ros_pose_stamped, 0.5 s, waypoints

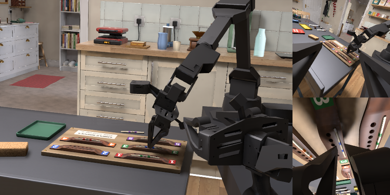R 370 -118 36, 38 -5 -92, 12 99 -1, 13. L 285 214 205, 53 -85 -4, -85 -53 4, 66. Camera 372 795 382, 2 -97 -24, -100 -3 6
right_pose: {position: {x: 0.3697, y: -0.1183, z: 0.0358}, orientation: {x: 0.057, y: 0.979, z: -0.015, w: 0.196}}
right_gripper: {position: 0.0128}
left_pose: {position: {x: 0.2845, y: 0.2141, z: 0.2048}, orientation: {x: 0.639, y: -0.337, z: 0.598, w: 0.348}}
left_gripper: {position: 0.0660}

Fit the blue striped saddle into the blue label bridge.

right_pose: {position: {x: 0.3700, y: -0.1172, z: 0.0360}, orientation: {x: 0.054, y: 0.979, z: -0.014, w: 0.197}}
right_gripper: {position: 0.0000}
left_pose: {position: {x: 0.2846, y: 0.2140, z: 0.2049}, orientation: {x: 0.638, y: -0.337, z: 0.598, w: 0.348}}
